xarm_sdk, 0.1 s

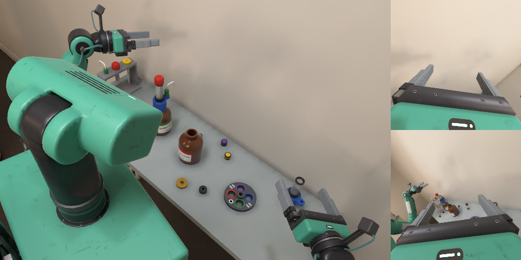R 475 -146 1161, 49 87 -9, 79 -49 -36, 110. L 467 497 1212, 96 -27 -7, -24 -92 32, 110. Base. Camera 16 -303 1768, 44 53 -73, 80 -59 6
right.set_servo_cartesian([474.7, -146.4, 1161.1, -103.6, -68.1, -16.9])
right.set_gripper_position(850)
left.set_servo_cartesian([467.1, 497.3, 1212.0, 102.5, -70.8, 62.3])
left.set_gripper_position(850)
base.move(0.0, 0.0, 0.0)

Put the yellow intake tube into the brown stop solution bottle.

right.set_servo_cartesian([474.5, -146.2, 1161.2, -103.4, -68.2, -17.1])
left.set_servo_cartesian([467.1, 500.4, 1210.0, 104.2, -70.7, 60.7])
base.move(0.1, -0.1, 0.0)
